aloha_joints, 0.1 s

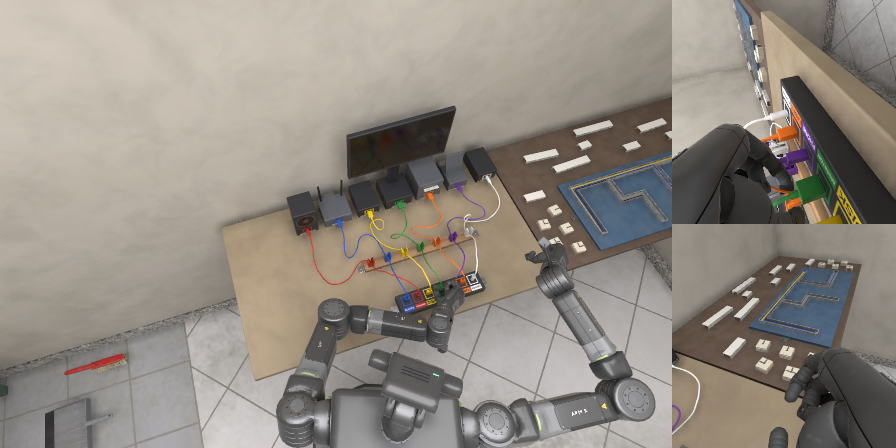R joints 86 81 -74 109 51 -69 110, 539 -455 215, 53 28 -80, 44 -90 -3, 14, tips 18 26 107, 18 68 108, 6 43 74, -10 40 66, -22 39 59. L joints 67 -8 -91 92 -1 -80 12, 473 -191 70, 80 29 -53, -34 94 0, 13, tips 15 -27 124, 15 -66 125, 6 -43 74, -10 -41 66, -22 -39 59. Torso joints 249. Base. Camera -60 86 1461, 48 5 -88, 4 -100 -4
[1.172, -0.137, -1.589, 1.599, -0.015, -1.392, 0.212, 0.13, 0.015, -0.027, 0.124, 0.015, -0.066, 0.125, 0.006, -0.043, 0.074, -0.010, -0.041, 0.066, -0.022, -0.039, 0.059, 1.509, 1.406, -1.285, 1.903, 0.892, -1.208, 1.926, 0.15, 0.018, 0.026, 0.107, 0.018, 0.068, 0.108, 0.006, 0.043, 0.074, -0.010, 0.040, 0.066, -0.022, 0.039, 0.059, 0.249, 0.000, 0.000, 0.000]

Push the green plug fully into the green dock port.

[1.172, -0.137, -1.589, 1.599, -0.015, -1.393, 0.212, 0.12, 0.015, -0.029, 0.124, 0.015, -0.064, 0.125, 0.006, -0.044, 0.074, -0.010, -0.041, 0.065, -0.021, -0.040, 0.058, 1.509, 1.405, -1.285, 1.903, 0.892, -1.208, 1.926, 0.15, 0.017, 0.025, 0.107, 0.018, 0.067, 0.108, 0.006, 0.044, 0.074, -0.010, 0.040, 0.066, -0.021, 0.039, 0.059, 0.249, 0.000, 0.000, 0.000]
